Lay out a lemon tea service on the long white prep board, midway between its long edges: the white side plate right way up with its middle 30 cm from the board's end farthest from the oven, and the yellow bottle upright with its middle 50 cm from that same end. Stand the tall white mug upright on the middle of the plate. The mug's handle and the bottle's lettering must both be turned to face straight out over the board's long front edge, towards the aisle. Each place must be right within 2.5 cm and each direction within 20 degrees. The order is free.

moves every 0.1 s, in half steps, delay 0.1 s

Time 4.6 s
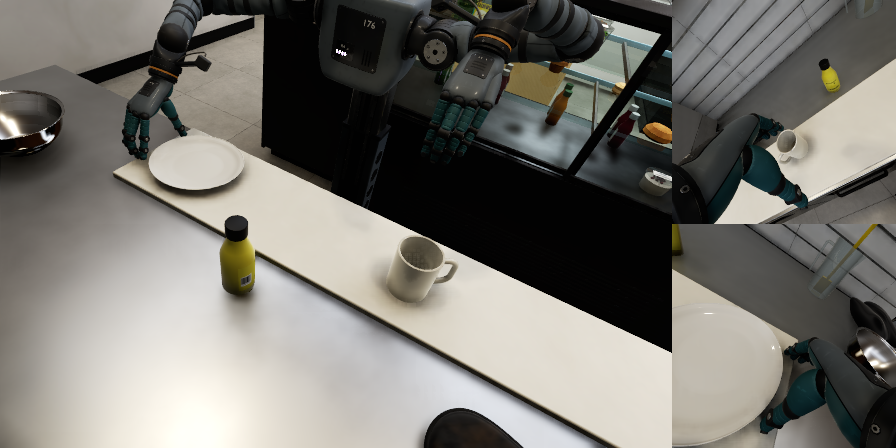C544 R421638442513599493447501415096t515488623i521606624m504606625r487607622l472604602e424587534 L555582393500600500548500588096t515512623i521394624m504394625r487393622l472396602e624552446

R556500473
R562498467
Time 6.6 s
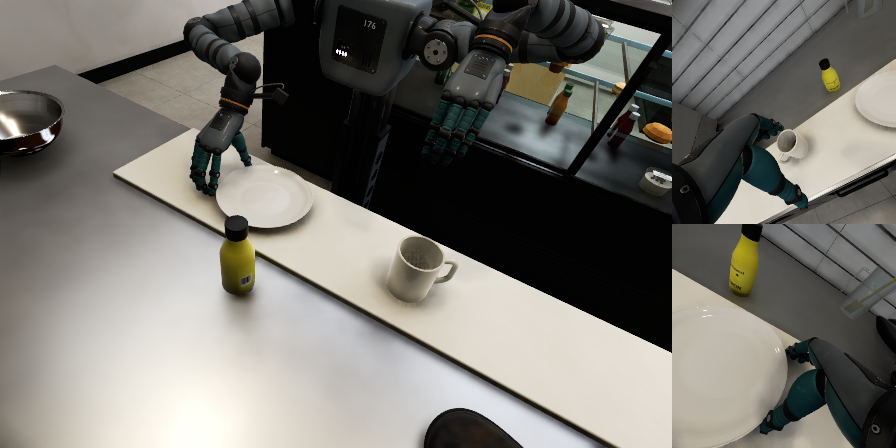C544 R461638419513599493448501415096t515487623i521606624m504606625r487607622l472604602e431597501 L555583393500600500548500588096t515512623i521394624m504394625r487393622l472396602e624552446

hold
hold
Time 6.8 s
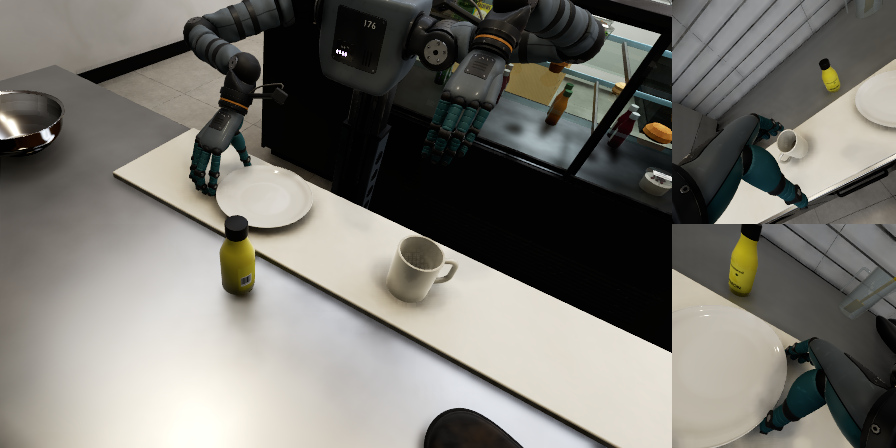C544 R461638420513599493448501415096t515487623i521606624m504606625r487607622l472604602e431597501 L555583393500600500548500588096t515512623i521394624m504394625r487393622l472396602e624552446

R482478513
R465454523
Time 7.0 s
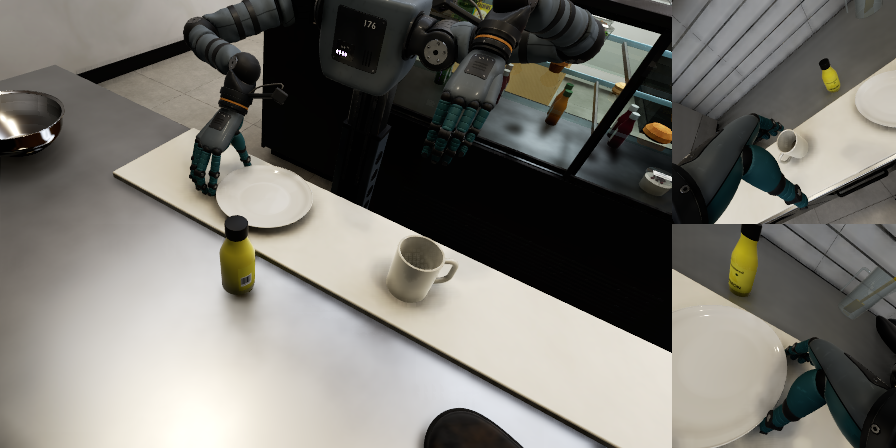C544 R461638420513599494448501415096t515487623i521606624m504606625r487607622l472604602e431597501 L555583393500600500548500588096t515512623i521394624m504394625r487393622l472396602e624552446

R459430528
R459416533
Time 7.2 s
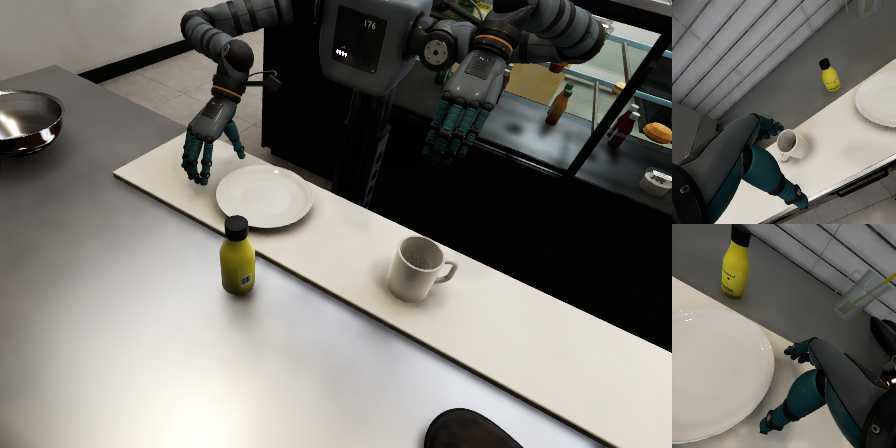C544 R455629423512599493447501415096t515487623i521606624m504606625r487607622l472604602e428592505 L555583393500600500548500588096t515512623i521394624m504394625r487393622l472396602e624552446

R456416544
R450422554
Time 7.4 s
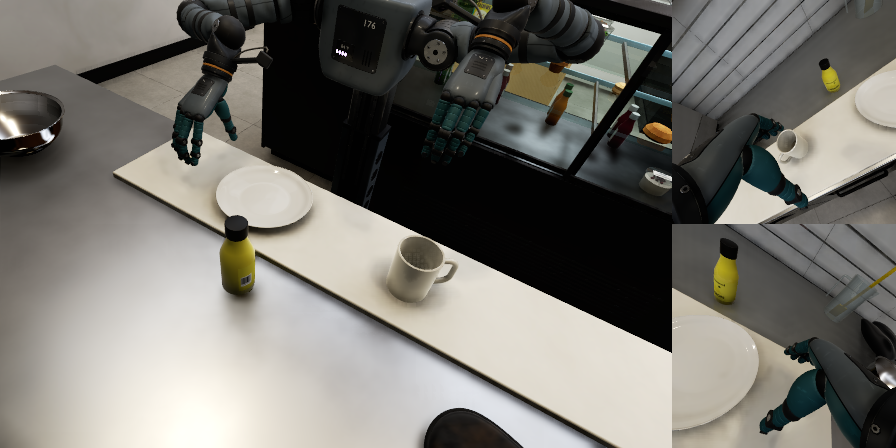C544 R452621426513599493447501415096t515487623i521606624m504606625r487607622l472604602e426590507 L555582393500600500548500588096t515512623i521394624m504394625r487393622l472396602e624552446

R449428559
R447430560
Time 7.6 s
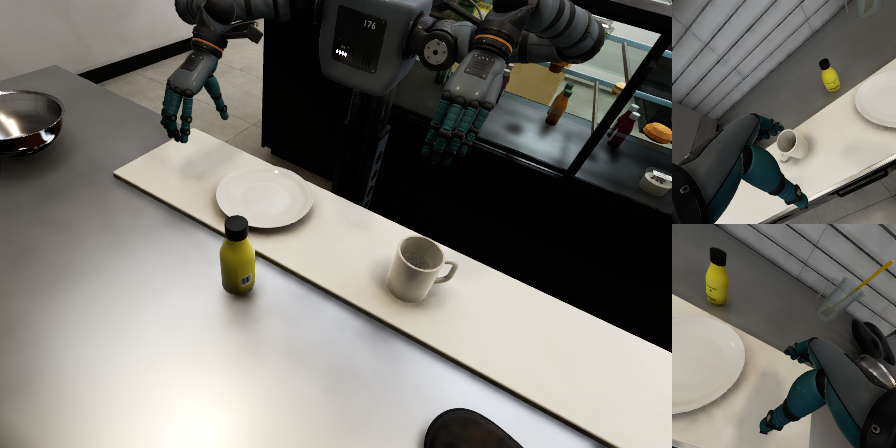C544 R446613432512599493447501415096t515487623i521606624m504606625r487607622l472604602e424585513 L555583393500600500548500588096t515512623i521394624m504394625r487393622l472396602e624552446

R447430560
R449434559
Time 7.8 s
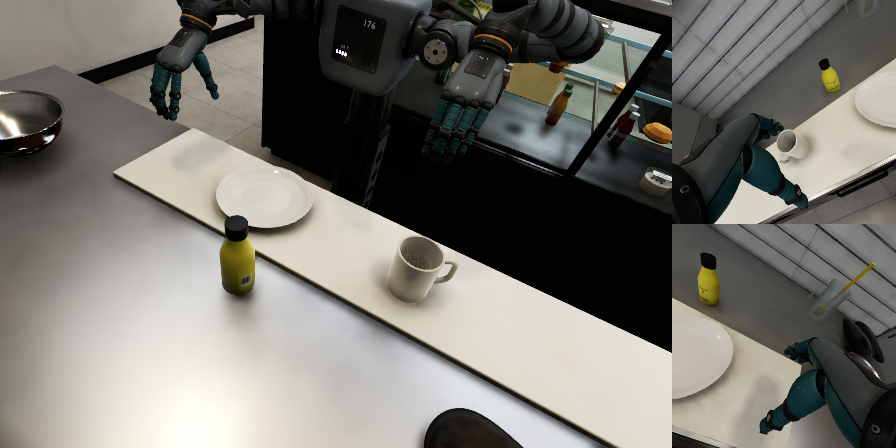C544 R438603440513599493448501415096t515487623i521606624m504606625r487607622l472604602e422580524 L555582393500600500548500588096t515512623i521394624m504394625r487393622l472396602e624552446

R459446549
R472460535
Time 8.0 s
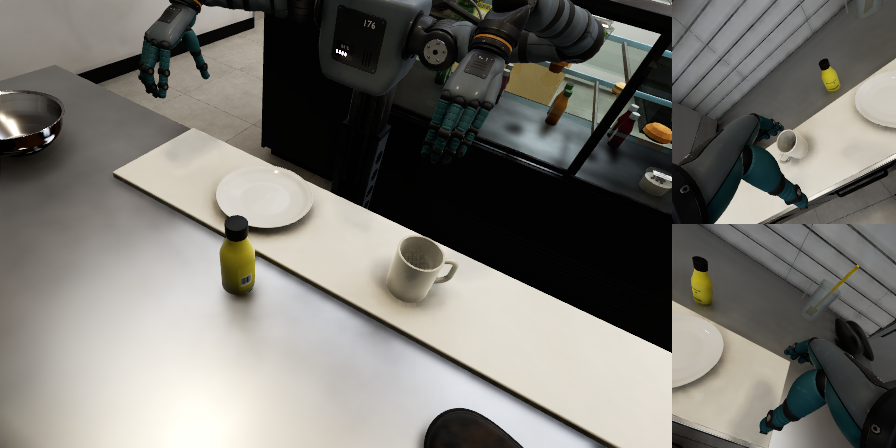C544 R433597445513599493448501415096t515487623i521606624m504606625r487607622l472604602e422578529 L555582393500600500548500588096t515512623i521394624m504394625r487393622l472396602e624552446

R483478519
hold
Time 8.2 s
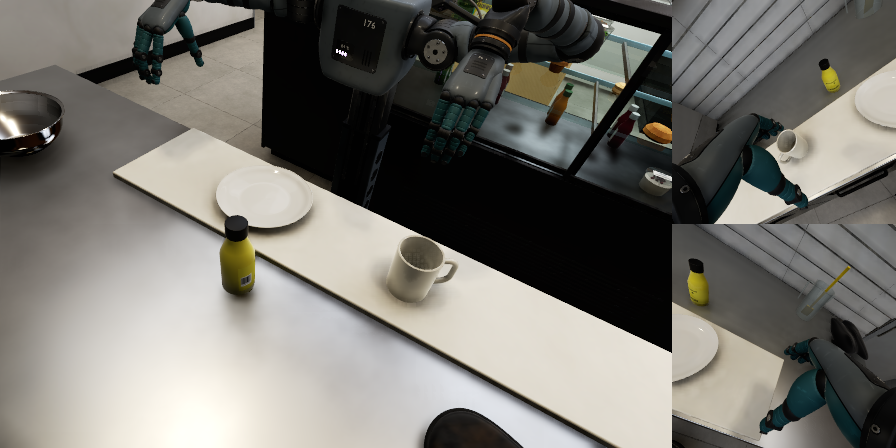C544 R431595447513599493447501415096t515487623i521606624m504606625r487607622l472604602e422577530 L555582393500600500548500588096t515512623i521394624m504394625r487393622l472396602e624552446

hold
hold
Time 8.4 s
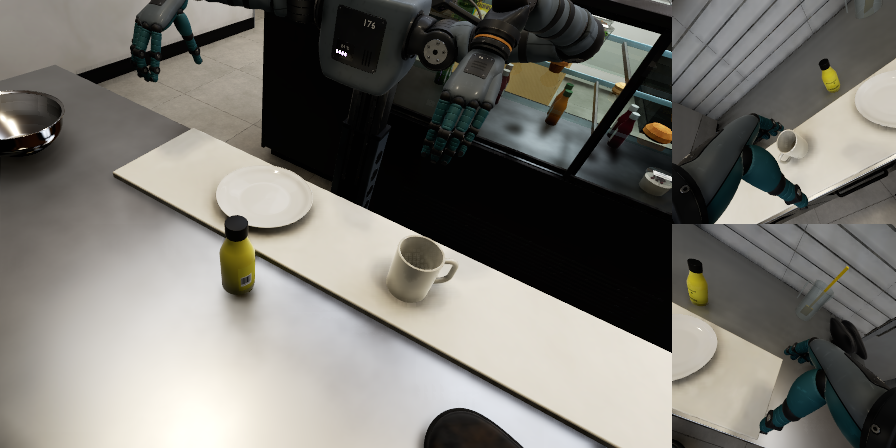C544 R431594448513599493448501415096t515487623i521606624m504606625r487607622l472604602e422577531 L555582393500600500548500588096t515512623i521394624m504394625r487393622l472396602e624552446

hold
hold
R502500503
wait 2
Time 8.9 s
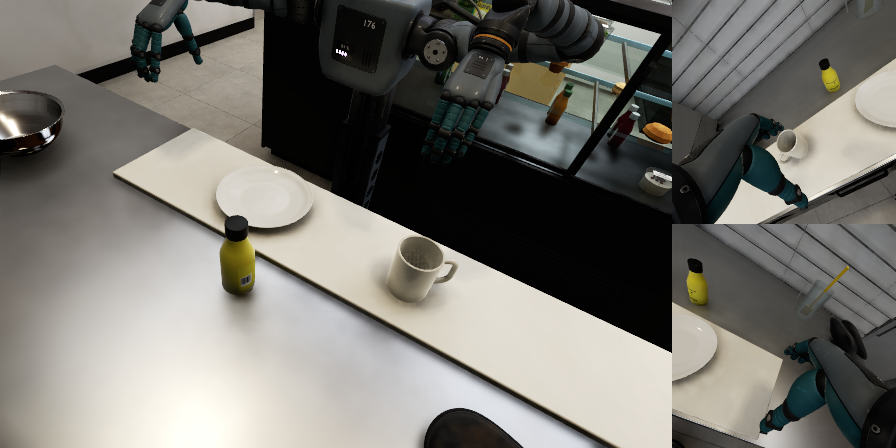C544 R431594448513599493448501415096t515487623i521606624m504606625r487607622l472604602e422577530 L555582393500600500548500588096t515512623i521394624m504394625r487393622l472396602e624552446

hold
L503498501
L506500499
L513500495499498503500
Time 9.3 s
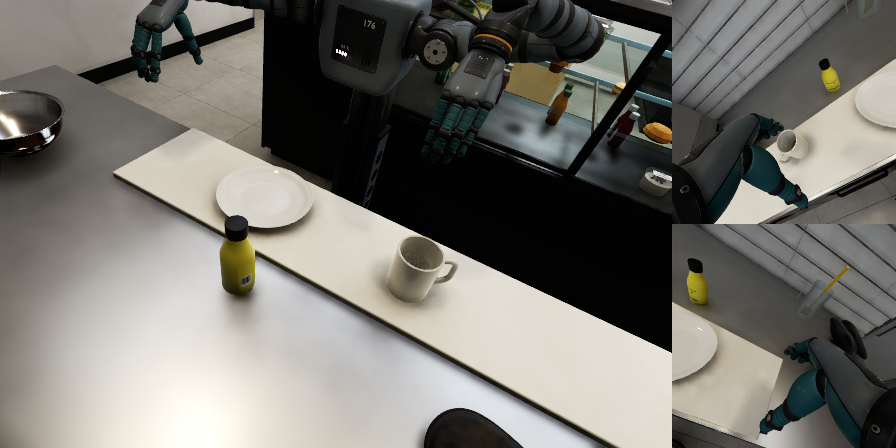C544 R431595448513599493448501415096t515487623i521606624m504606625r487607622l472604602e422577531 L555582393500600500548500588096t515512623i521394624m504394625r487393622l472396602e624552446

L520502491500496504500e507508505
L525504488500496504500e508504509
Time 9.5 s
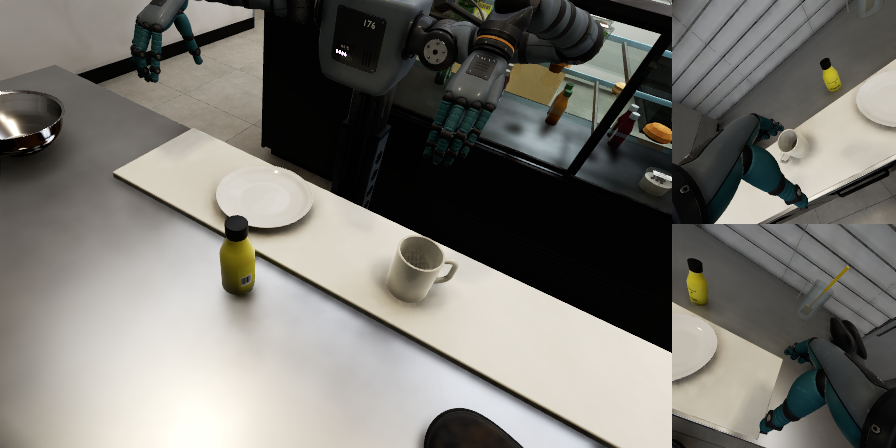C544 R431595448513599493448501415096t515487623i521606624m504606625r487607622l472604602e422577531 L556582392499600500547500588096t515512623i521394624m504394625r487393622l472396602e624553446

L529506483501496506500e508512507
L533508481501496506500e510520506
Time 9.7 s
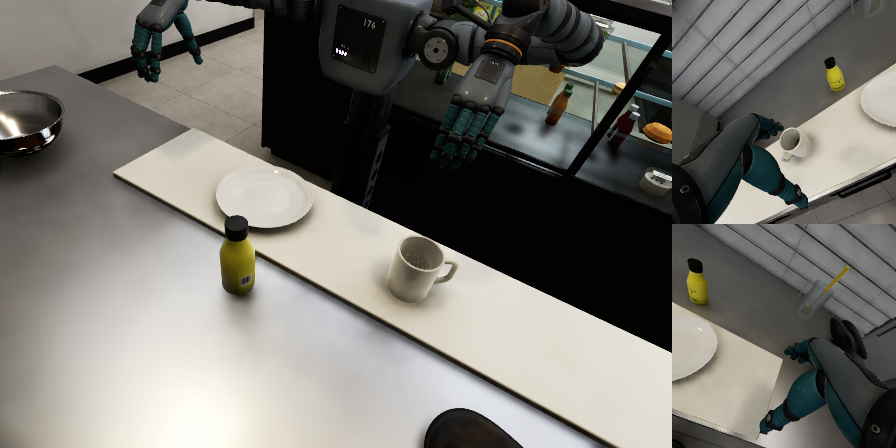C544 R431595448513599493448501415096t515487623i521606624m504606625r487607622l472604602e422577531 L558583390497600500546501589096t515512623i521394624m504394625r487393622l472396602e625554447

L535512480501496506500e510522506
L536518479502496508500e509524504
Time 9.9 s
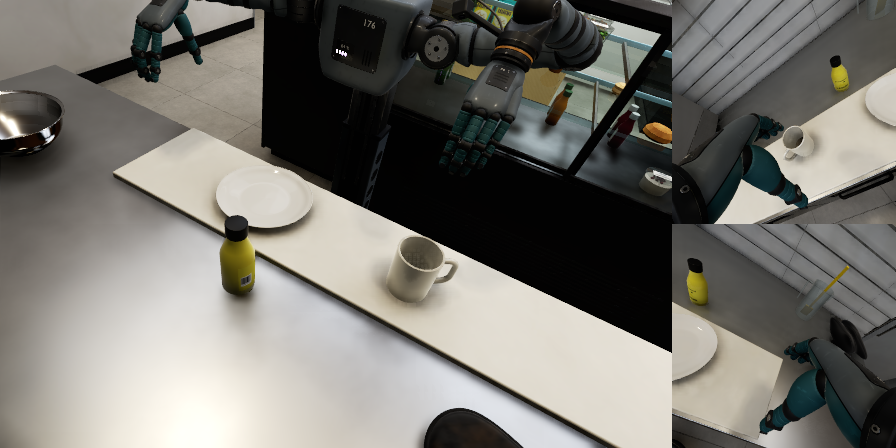C544 R431595448513599493448501415096t515487623i521606624m504606625r487607622l472604602e422577530 L563584387494600501544502590096t515512623i521394624m504394625r487393622l472396602e627558448

L534522478503496510500e508526502
L531526478503498510500e506532499
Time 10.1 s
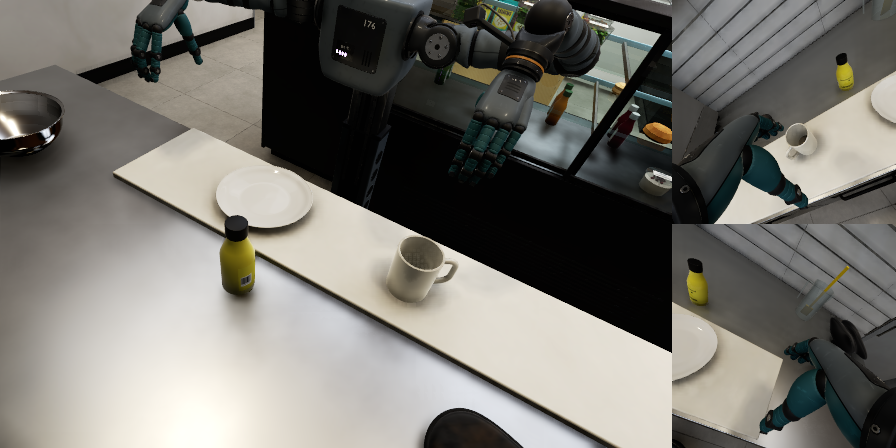C544 R431594448513599493448501415096t515487623i521606624m504606625r487607622l472604602e422577530 L566586385491600502543502590096t515512623i521394624m504394625r487393622l472396602e628560449

L526530478504502507500e503536494
L518536478504504507500e501538490
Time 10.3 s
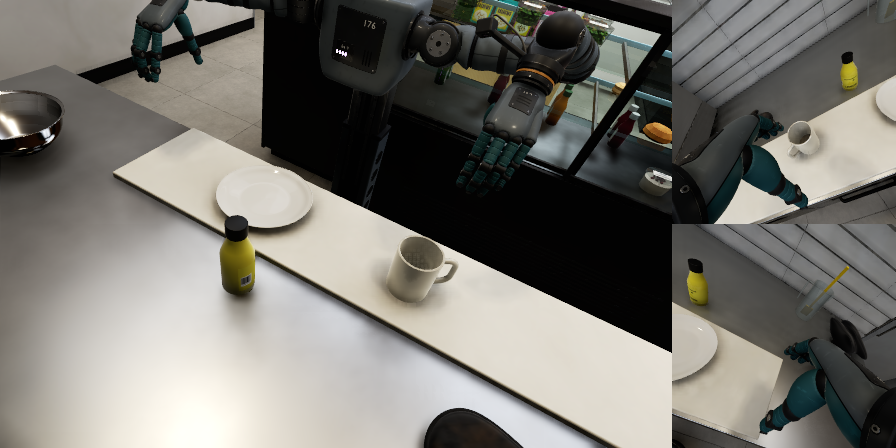C544 R431595448513599493448501415096t515487623i521606624m504606625r487607622l472604602e422577530 L569589382487599503542502591096t515512623i521394624m504394625r487393622l472396602e629564449

R501500502 L511540480504506507500e497536488
L502540480502508508500e492534482
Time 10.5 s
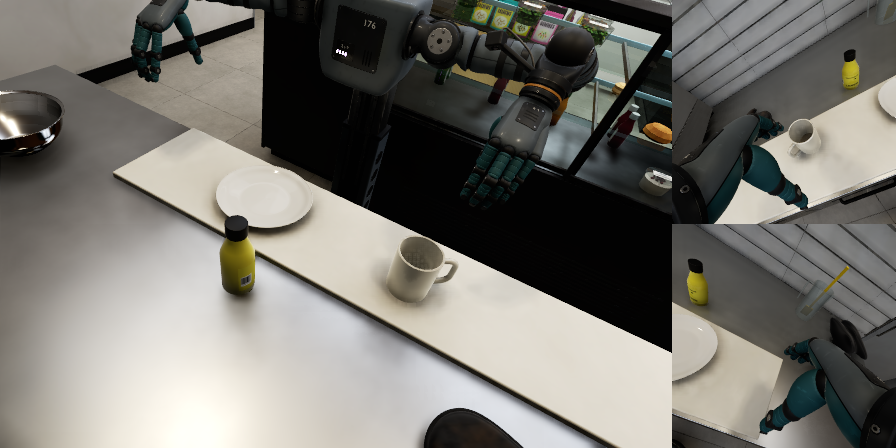C544 R431594448513599493448501415096t515487623i521606624m504606625r487607622l472604602e422577531 L571593380484599505544502590096t515512623i521394624m504394625r487393622l472396602e629568448

L494542481501510506500e489540481
L485540481501512502500
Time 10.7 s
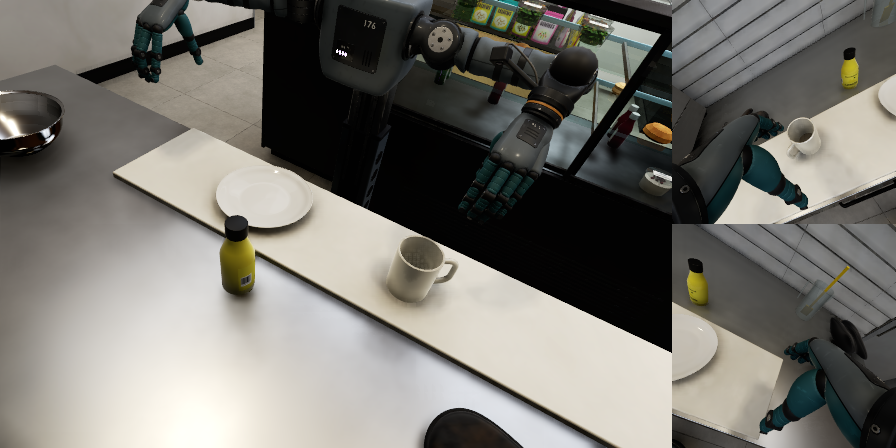C544 R431595447513599493448501415096t515487623i521606624m504606625r487607622l472604602e422577530 L571597377482598507547502588096t515512623i521394624m504394625r487393622l472396602e628571446

L477538481500514500500e476548466
L470534480498516501500e481506474
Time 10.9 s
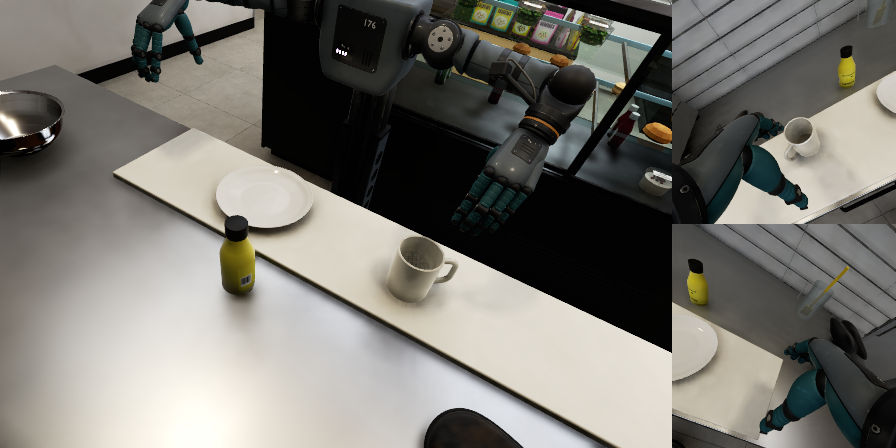C544 R431594448513599493448501415096t515487623i521606624m504606625r487607622l472604602e422576530 L569602374481598509551502586096t515512623i521394624m504394625r487393622l472396602e626578443

L470526480496516498500e480496473
L466524485495518496500e476500470
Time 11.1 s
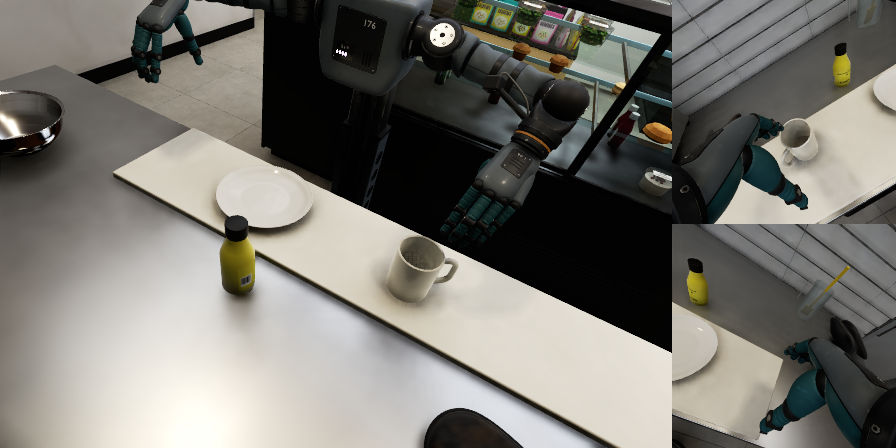C544 R431595447513599493448501415096t515487623i521606624m504606625r487607622l472604602e422576531 L566606372481598510556503583096t515512623i521394624m504394625r487393622l472396602e624579440

L466520485494518494500e473500469
L468514484493516492500e470498469
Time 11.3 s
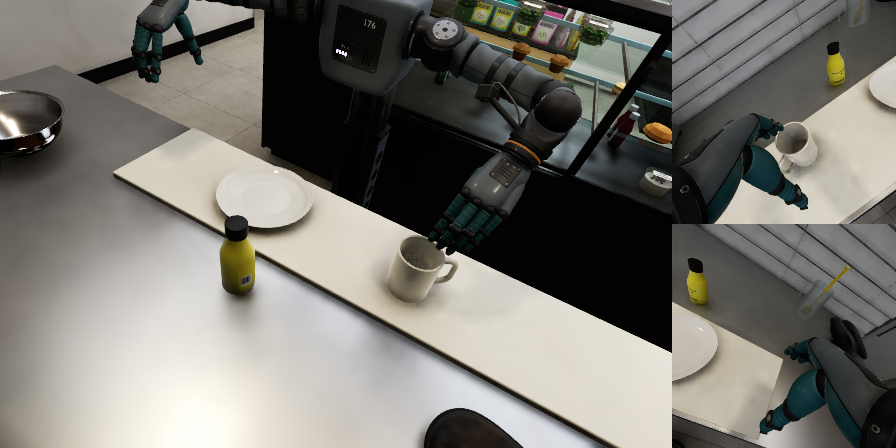C544 R431595448513599493447501415096t515487623i521606624m504606625r487607622l472604602e422577531 L562609369484598509562503579096t515512623i521394624m504394625r487393622l472396602e621579437

L470510485492516491500e469498470
L473506485492514491500e471496473
